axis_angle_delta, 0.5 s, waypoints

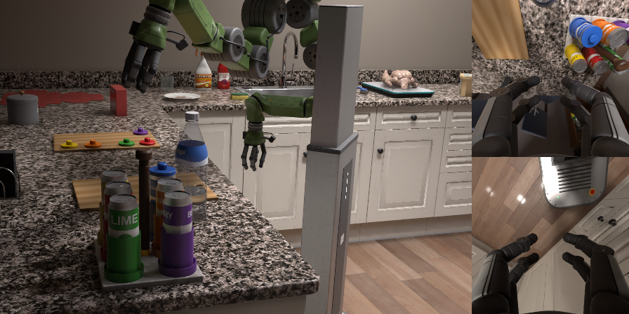R 246 -200 809, 0 -1 -100, 12 99 0, 40, tips 18 -28 147, 18 28 146, -18 28 146, -18 -28 146. L 181 780 1265, 24 23 -94, -67 74 1, 33, tips 18 25 147, 18 -25 147, -18 -25 147, -18 25 147. Base. Camera -575 1971 1471, 37 -89 -26, -92 -39 3

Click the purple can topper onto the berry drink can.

right position: 0.0 0.0 0.0; rotation: 0.93 -0.36 -0.10 0.1; gripper: 4.0; thumb: 0.0 0.0 0.0; index: 0.0 0.0 0.0; middle: 0.0 0.0 0.0; ring: 0.0 0.0 0.0
left position: 13.0 -12.9 -1.9; rotation: 0.14 -0.29 -0.95 6.1; gripper: 3.4; thumb: 0.0 0.0 0.0; index: 0.0 -0.1 0.0; ring: 0.0 0.0 0.0
base: 0.0 0.0 0.0
